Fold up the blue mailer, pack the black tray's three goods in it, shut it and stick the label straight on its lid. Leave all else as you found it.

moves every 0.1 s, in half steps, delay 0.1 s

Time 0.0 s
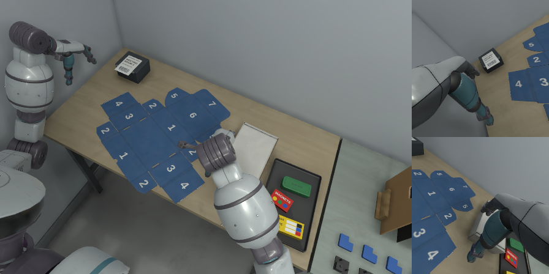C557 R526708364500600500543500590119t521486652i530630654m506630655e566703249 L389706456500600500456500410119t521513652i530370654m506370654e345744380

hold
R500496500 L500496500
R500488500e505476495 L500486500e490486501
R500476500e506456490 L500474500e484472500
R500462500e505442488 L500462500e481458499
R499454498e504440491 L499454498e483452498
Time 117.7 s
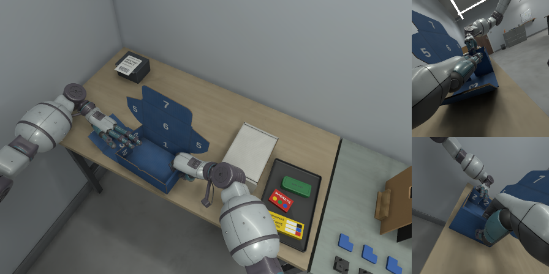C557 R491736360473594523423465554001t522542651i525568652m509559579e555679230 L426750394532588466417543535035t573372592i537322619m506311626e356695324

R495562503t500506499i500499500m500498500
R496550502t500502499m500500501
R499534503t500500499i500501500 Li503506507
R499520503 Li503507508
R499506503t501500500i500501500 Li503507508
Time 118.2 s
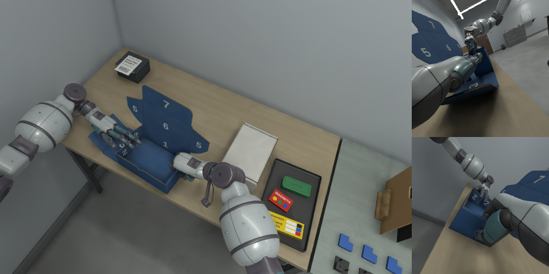C557 R491736360473594522423465554003t522541651i525569652m509559578e555679230 L426750394532588466417544535035t573372592i538323619m507310625e355695324

R501504502t500499500i500501500 Li502507508m498502502
R499504503t500497501i499505501m500499502
R500498500t499492501i498511501m500500503 Lm498502503
R499486498496502500500t499486501i497518501m500498507 Li500506506
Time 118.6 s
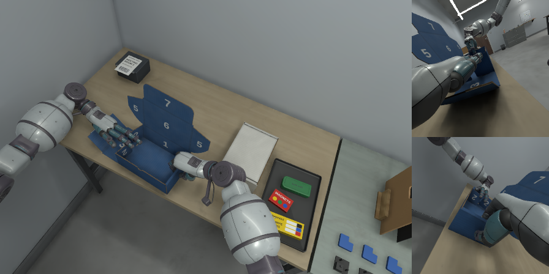C557 R491735361472594521424465554007t522538652i525572653m509559579e555679230 L426750395532588466418544536035t573372592i540323620m507311626e355696324

R500462500491504491500t500484501i497523501m500497510
R496442502485506483500t500489500i497521500m500498506e533436526 Li499505505m498501501
R495426503481508476500t500495500i499508500m500499505 Li500503504
R494430501481508476500i500498500m500499504 Li500503503
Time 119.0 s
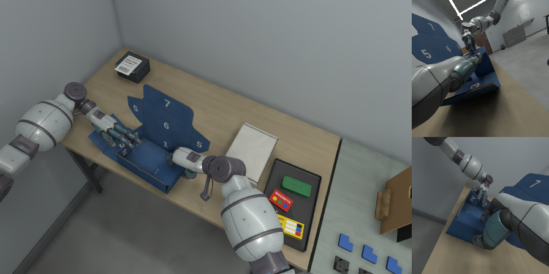C557 R491727361478596517423472558033t521522653i521597654m509556589e559673233 L426749395532589467418544536034t573372592i539325622m507310625e355695324

R496456500487506484500i501494501 Li500503503m498502502
R500488500 Lm498503503
hold
Lm498503503
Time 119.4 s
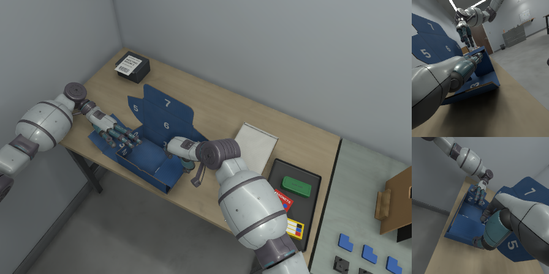C557 R491716361490599509423486563033t521521653i522595655m509555593e563662238 L426750395532589467418544536035t573372592i538323620m506310625e355695324

Li500503504
hold
Lm498502503
R497508499
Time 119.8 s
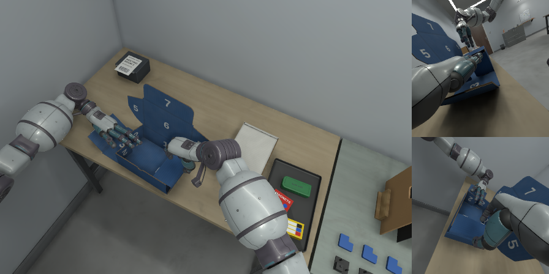C557 R491716361490599509423486563033t521521653i522594655m509554593e563663238 L426750395532589467418544536035t573372592i538322619m506311626e355695324

R497510499 Lm499502503
R497508499 Lm499502502
hold
Lm498502502
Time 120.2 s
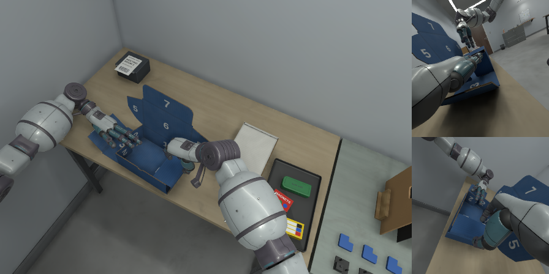C557 R491717360490599509423486563033t521521653i522594655m509554593e563663238 L426750395532589467418544536035t573372592i537322619m506311626e355695324

Li501505505
R504506498503498505500
R514508488510494515500
R526510480517492525500
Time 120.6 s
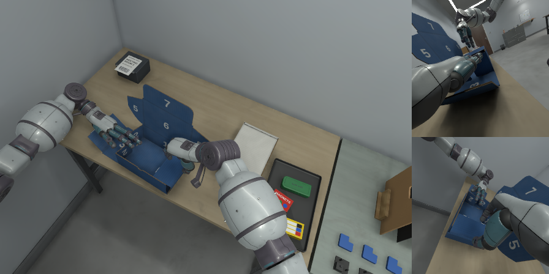C557 R490717360489599510423485562033t521521653i522594655m509554593e563663237 L426750395532589467418544536035t573372592i537323619m506311626e355695324

R529512478523492531500
R525516483524492533500 Li501505505m498501502
R519522488523496531500
R511522495521498532500 Li501505506
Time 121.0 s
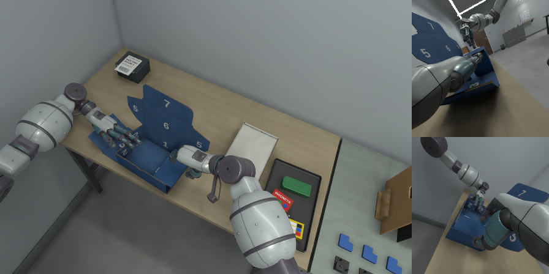C557 R495718357470593522425463554033t521521653i522594655m509554593e562672225 L426750395532589467418544536035t573372592i537323619m506310625e355695324

R508526498521500532500e460566462 Li501505506
R504526500523500531500e453568470 Lm498502503
R497528504522500529500e447568480 Li502504505
R483534511517500525500t499500501e444566495 L500516496497500508500i502503504m497501501
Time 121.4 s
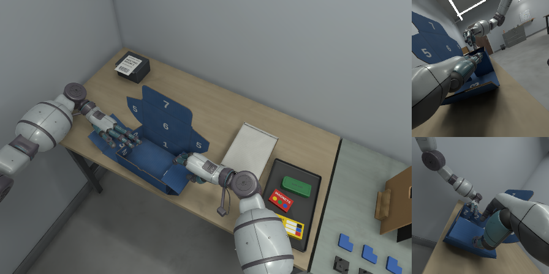C557 R496721356451580535435440547032t523522653i522594655m509554593e555684218 L426750395533588467418544536035t573372592i537324620m507309624e355695324

R464538525512500519500t499496502e446556512 L502518490493500508500m497503503
R451536532508500512500t499491503e453544522 L503518487488502508500m497505505
R457534526t498485503 L504518487486502512500i503503503m496504505
Rt498479504 L506516486483500515500i504503503m496504503
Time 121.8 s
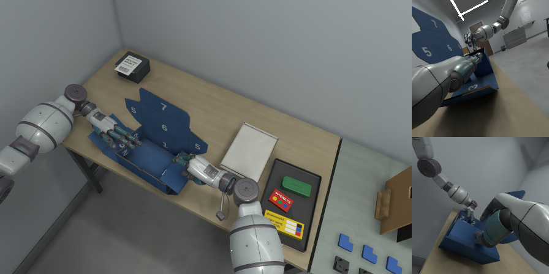C557 R493722358442571541443429541017t523537651i522594655m509554593e548692218 L426750393532587463418545534035t573372592i536323620m508310626e356695324

Rt497472504 L508514485484500517500m495502501
Rt497468504 L510512484484502517500i502503503m495501499
Rt496464504 L512508485486502516500m496501500
Rt496461503 L512506485487500518500i500504504m496503502
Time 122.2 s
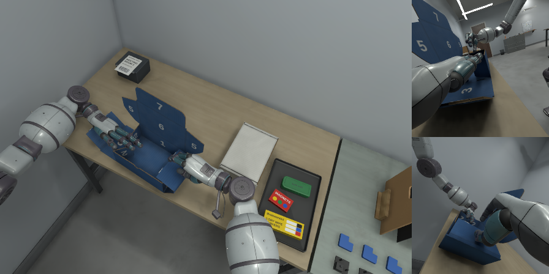C557 R491722359442570541443429541015t523539650i522594655m509554593e547693219 L426750389528584453415544530035t573373593i540322619m506311626e358695325

Rt496458502 L509504487489498519500i498503504
Rt495456501 L502504495491498518500i497502503
Rt496453500 L500508500493500513500i497501502
Rt496451499 L499510503i497501501m498501501
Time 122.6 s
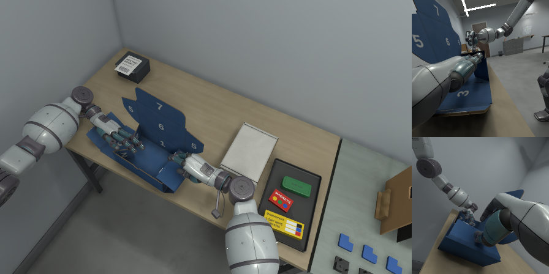C557 R491722359441570542444428541018t523536651i522594655m509554593e547693219 L427749386522582447413541527033t573372592i540324621m505312626e360695325

Rt496450498 Li497501501m499501501
Rt496450498 Lm499502503
Rt498453498 Li498501501m499502503
R496540505t499455499 Li498500500m499502504
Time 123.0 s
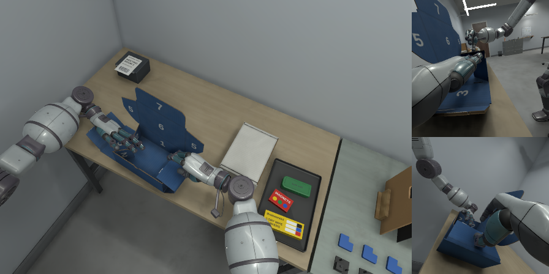C557 R490721359441569542444428541023t522531652i522594655m509554593e547693219 L427749386521581446412540527034t573372592i538324621m505311624e360695326

Rt499458499 Lm499503505
Rt499460499 Li499500500m498503504
Rt499462499
Rt499464500 Li501500499m497504505
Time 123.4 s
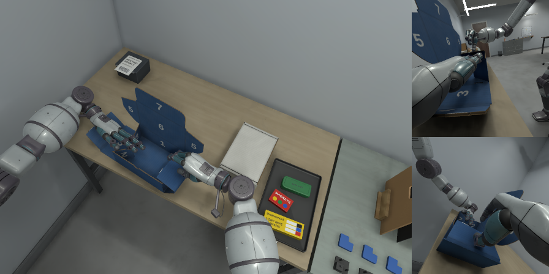C557 R490721359442570542444428541023t523531651i522594655m509554593e547693219 L427749386521581446412540527035t573372592i536324620m507309624e360695326

Rt500465500 Lm497503504
Rt501467501 Li502499499m497503505
Rt500468501 Lm497504506
Rt501470501 Lm497506507
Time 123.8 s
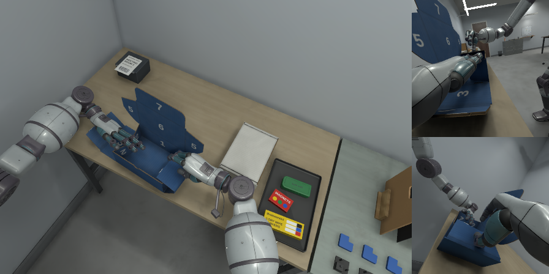C557 R490722360442570542444428541022t523532650i522594655m509554593e547693219 L427749386521582446412540527036t573372592i537323620m507308623e360695326

Rt501472501 Lm496504505
Rt501473502 Lm495504504
Rt501475502 Lm495504504
Rt501476502 Lm494504505
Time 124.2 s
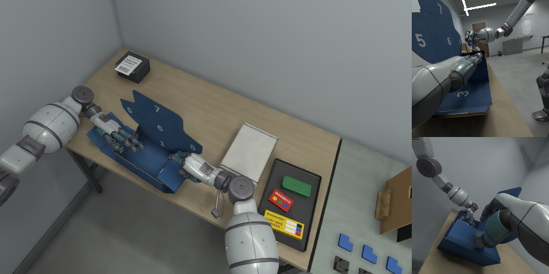C557 R491722360442570542443429541023t524531648i522594655m509554593e547693219 L427749386521582446413540527036t573372592i538323619m508309625e360695326

Rt501476502 Lm495504505
Lm494505505
L499514503495498507500
hold
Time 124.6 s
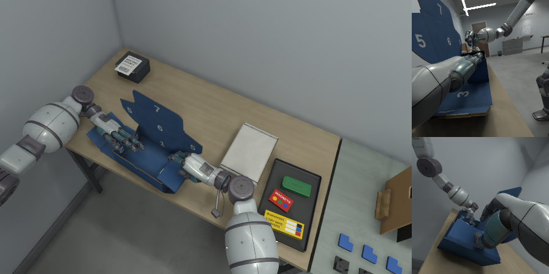C557 R491722360442570542443429541023t524531648i522594655m509554593e547693220 L427749386521582447413540527035t573372592i538323619m507310626e360695326

Lm495503503
hold
Lm494502502
hold
Lm494501502
Lt499500500
Lm494502502
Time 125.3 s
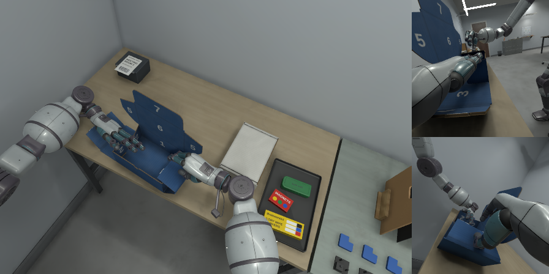C557 R491722360442570542443429541024t524530647i522594655m509554593e547693220 L427749386521582446413540527035t573372592i538323619m506310625e360695326

hold
hold
hold
Lt499500500m495502503
L501510502
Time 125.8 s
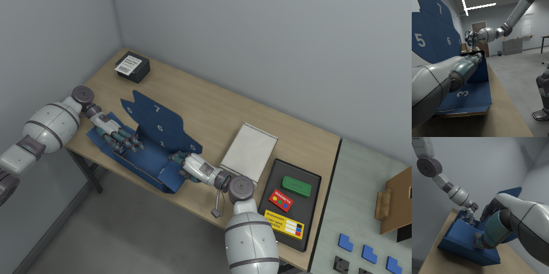C557 R491722360442570542443429541024t524530647i522594655m509554593e547693220 L427749386521582446413540527035t572372591i538323619m506311626e360695326

L499498503497498504500t498499500
L497488504498498501500t501500500m495502502
L496488518509500495500
L494492537523504488500m499501501
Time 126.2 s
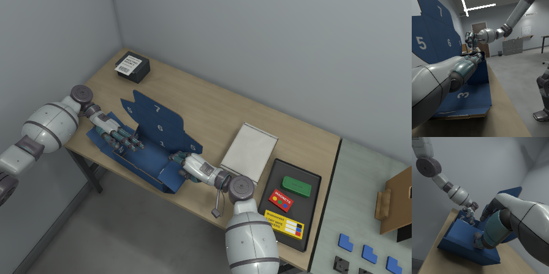C557 R491722360442570541443429541024t524530647i522594655m509554593e547693219 L427747386522582447413541527034t571372592i538323619m502312627e359695325

L493498548533506485500m503500500
Rt500478503 L493502548535504485500m504499499
L492504547534504483500m504499498
L492506547532504484500
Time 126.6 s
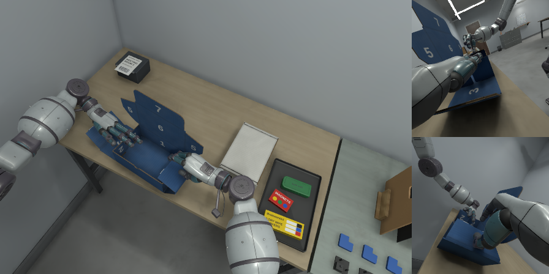C557 R491722360442570541443429541024t525530647i522594655m509554593e547693219 L426746396530589465419542540035t572372592i538323619m505311627e357693327

L496518531521504489500
L502532513
L508538498502500499500
L513530495
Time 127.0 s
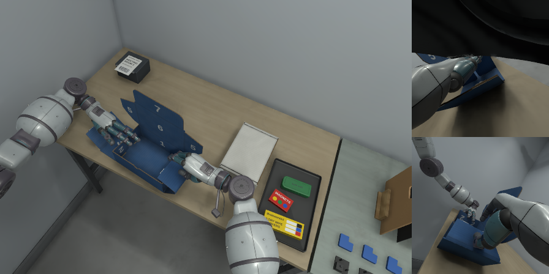C557 R491722360442570541443429541024t524530647i522594655m509554593e547693219 L426750401535590476423543547035t572372592i538322618m506311626e357692328

L509524495m500501501
Li500503504
Li500504505m500502503
Li501505506m499502503
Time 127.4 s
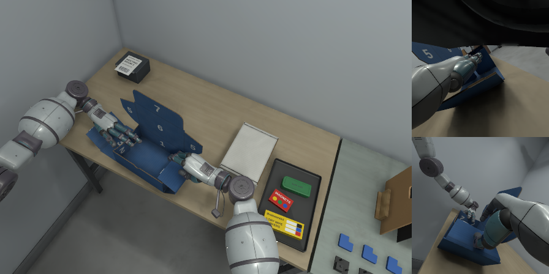C557 R491722360442570542443429541024t524530647i522594655m509554593e547693219 L427751400537590476423544546037t572372592i537319615m507309623e359693327

Li501506507
Li501506507
Li501506507m499504505
Li502506507m499504506
Li502506507m499505506
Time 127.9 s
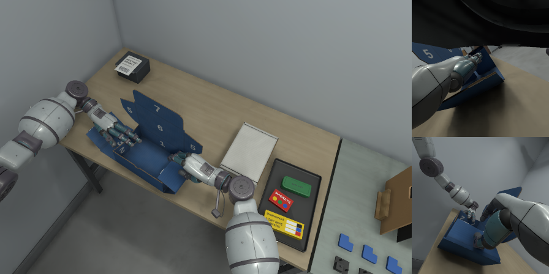C557 R491722359442570542443429541024t524530647i522594655m509554593e547693219 L427751400538589476423545546037t572372592i537321617m507308623e359693328

Li502506507m499506507
Li502506507m498507508
Lm498505506
L500518500m498505506
hold
Li503506506
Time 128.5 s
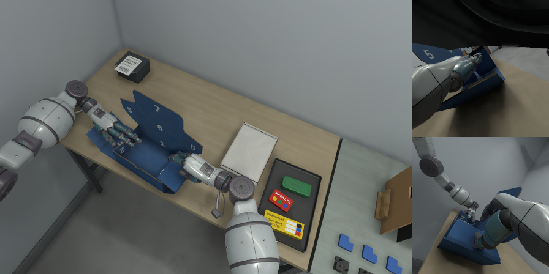C557 R491722359442570542443429541024t524530647i522594655m509554593e547693219 L427750400538589476424545546035t572372592i537323620m507310625e359693328

hold
Lm497505506
hold
Li503505506
Lm497505506
Li504504505
Lm497506506
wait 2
Li504505505
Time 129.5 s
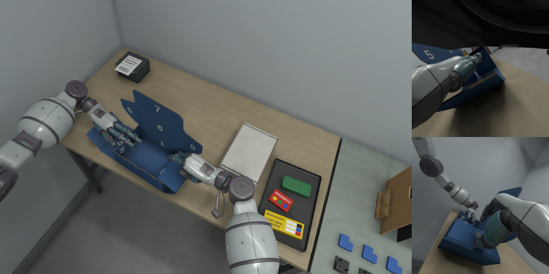C557 R491722359442570542443429541024t524530647i522594655m509554593e547693219 L427750400538589476424545546035t572372592i537322619m506311627e359693328

hold
hold
hold
Lm497503504
hold
Lm497503504
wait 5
Li503504505
hold
Lm497506506
L500520500
R491524505 L499520498500502509500
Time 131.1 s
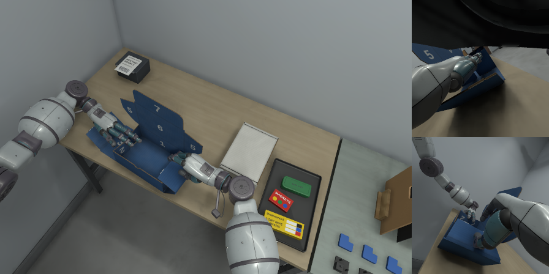C557 R491722359442570542443429541024t524530647i522594655m509554593e547693219 L427750400538589476424545546036t572372592i538322619m506310625e359693327

R495508503 L498518496497502511500
R498488501500500500500 L495516494491500513500m497504505
R504466495 L493516490489500514500
R516454487t501487501e525478483 L495514489492500515500m497505505
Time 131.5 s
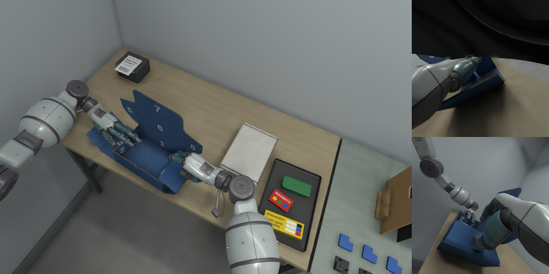C557 R491721359442571541443429541033t523521649i522594655m509554593e548693219 L427750400536589472423545545035t572372592i538322619m507311626e359692328

R545458468502502504500t499501501e530476462
R569482454500504504500t498510503 L499516494498500510500i503504504
R580518446t497512503 Lm497505505
R569536456 Lm496505506
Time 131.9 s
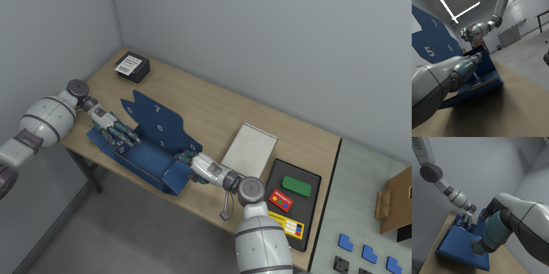C557 R499712354443570543444428542042t523512652i522594655m509555593e553688212 L426750399533589469421544543034t572372592i538323621m507312627e359692329

R541530475 L498518496
Rt500502500 Li502502502m497504505
R499508503 Lm496503504
Lm497502503
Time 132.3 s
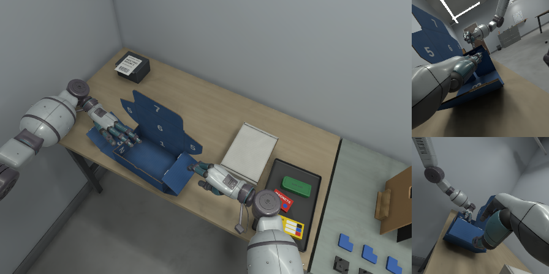C557 R508716347442569543445428542033t521521653i522594655m509555593e554689206 L426750399533589469421544543033t572372592i539324621m506312627e359692329

R501508502500500500500 Li501502502
R500508500 Li501502502
R492538506e490510507 Li501501501m497504505
R482572514e475524517 L497518495i500501501
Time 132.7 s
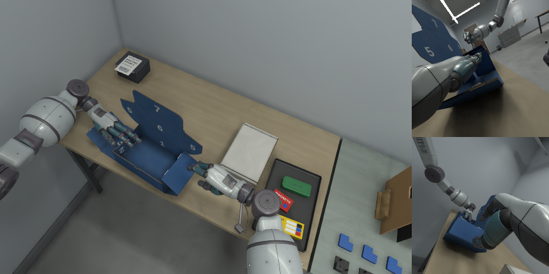C557 R508717348442569543445428542033t521522653i522594655m509555593e554689206 L426750399533589469421544543035t572372592i539324620m506309624e359692329

R465580524e465532529
R450552534 L497518495m497505505
R442512541 Lm497505506
R439486540 Li501502503m498506507
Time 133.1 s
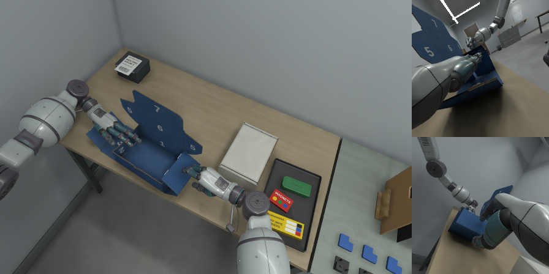C557 R502729352442569543445428542033t521522653i522594655m509555593e548694211 L426750398533589469421544543036t572372592i538323619m505308623e359692328

R443478538 Lm498507508
R446486534499500498500e491498531 L501516497m499508509
R455500530495500494500e502490530 L503518501m499508508
R465506524491500487500t500501500e515476530 Lm499507508
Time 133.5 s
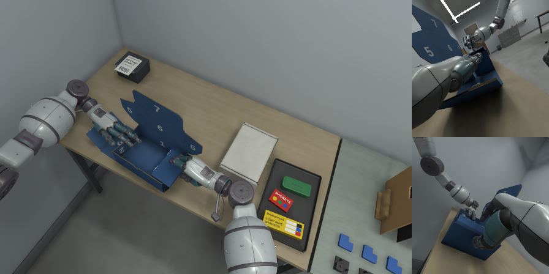C557 R490726359442570543444428542033t521521653i522594655m509555593e545695218 L426750398533589468421544543036t572372592i538322619m505310625e359692328

R473514518485500479500 L501518502
R480514514479500472500t500503500 L500516500m498506507
R486512512476500470500 Lm497506506
R489514510476500470500t500504500 Li500502502
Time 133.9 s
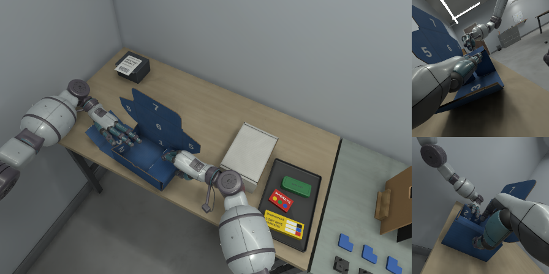C557 R485727362452581535435441548035t521520653i522594655m509555593e550688225 L427750399533589468421544543035t572372592i538323620m507311626e360691329

R489514510477500469500
R488514508477500469500 Lm497505505
R490512507477500469500t501504500e518438558 Lm497504505
R491514509476500470500e511442562
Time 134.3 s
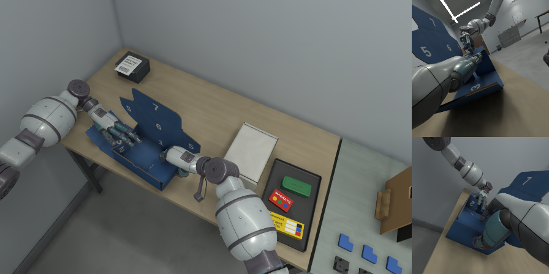C557 R484729363471593522425464555033t521521653i522594655m509555593e556675234 L426750399533589468421544543034t572372592i537323620m506312627e360691329

R491512509476500470500e501448564
R491512509477502469500e493456562
R495508507484502477500t501502499
Ri499500500 Li502502502
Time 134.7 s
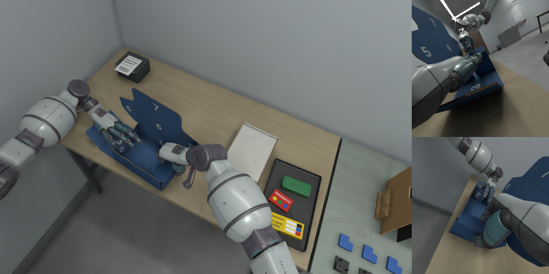C557 R482731364491599506420489559032t521522654i522594655m509555593e557664247 L426750399533589469421544543035t572372592i537323620m506310625e360691329

R503508501
Lm498506507
hold
hold
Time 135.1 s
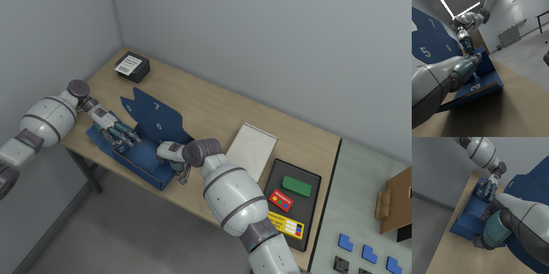C557 R482731364495600504420494560033t522522653i521595655m509555593e557663249 L426750399533589469421544543035t572372592i537323620m506310625e360691329

hold
R498508505t500507499i501493499 L496516500
R495508507497502499500t500507500m500500498 L494516501m498507508
R496508506i501494500m500500497 L493516504
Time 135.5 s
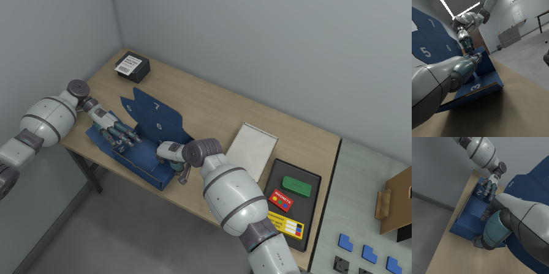C557 R482731364495600504420494560032t522521653i522594654m509555593e557663249 L426750399533589469421544543035t572372592i537323620m506310625e360691329

R501508502i500496500 L493518504
R504510500m500500498 L492518502i502501502
R506510499 L494518501
R506510499 L496518500m497508508
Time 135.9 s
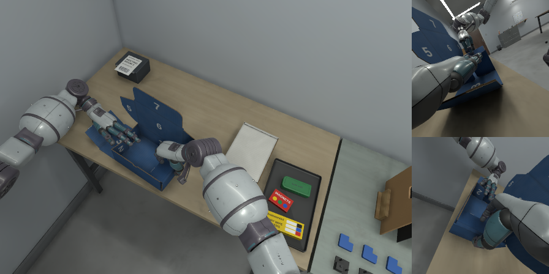C557 R482731364495600503420494560032t521522653i522594655m509555590e557663249 L425750400533589469421545543036t572372592i537322619m507310625e360691330

R508510498 Li503502502
R507510496 Li503501502m496507508
R509510495 L499518498i503502502m496507507
R509510495t501504499i501492499 Li503503504m496507507
